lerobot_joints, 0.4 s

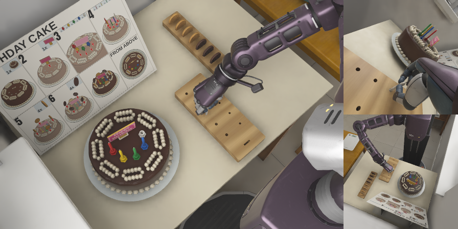R joints 82 63 -122 114 103 -22 -48, 370 -151 51, 1 5 -100, 19 98 6, 0, tips 15 30 90, 16 46 91, 5 36 59, -8 33 53, -17 33 47. Torso joints 652. Base. Camera 140 213 991, 28 -28 -92, -72 -70 -1
{"j1.pos": 82.4, "j2.pos": 62.7, "j3.pos": -122.3, "j4.pos": 114.3, "j5.pos": 102.7, "j6.pos": -21.9, "j7.pos": -48.0, "grip.pos": 0, "thumb_x.pos": 14.8, "thumb_y.pos": 30.5, "thumb_z.pos": 90.0, "index_x.pos": 16.2, "index_y.pos": 45.9, "index_z.pos": 91.2, "middle_x.pos": 5.0, "middle_y.pos": 36.3, "middle_z.pos": 58.5, "ring_x.pos": -8.1, "ring_y.pos": 33.4, "ring_z.pos": 52.8, "little_x.pos": -17.4, "little_y.pos": 32.9, "little_z.pos": 47.5, "t1.pos": 652.0, "forward.pos": 0.0, "left.pos": 0.0, "turn_left.pos": 0.0}

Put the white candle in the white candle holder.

{"j1.pos": 86.4, "j2.pos": 62.7, "j3.pos": -125.6, "j4.pos": 115.5, "j5.pos": 103.9, "j6.pos": -21.4, "j7.pos": -47.8, "grip.pos": 0, "thumb_x.pos": 15.5, "thumb_y.pos": 34.1, "thumb_z.pos": 88.5, "index_x.pos": 15.8, "index_y.pos": 42.3, "index_z.pos": 89.9, "middle_x.pos": 5.0, "middle_y.pos": 36.3, "middle_z.pos": 57.1, "ring_x.pos": -8.1, "ring_y.pos": 34.4, "ring_z.pos": 50.3, "little_x.pos": -17.4, "little_y.pos": 34.0, "little_z.pos": 45.8, "t1.pos": 649.4, "forward.pos": -0.1, "left.pos": 0.2, "turn_left.pos": 0.0}
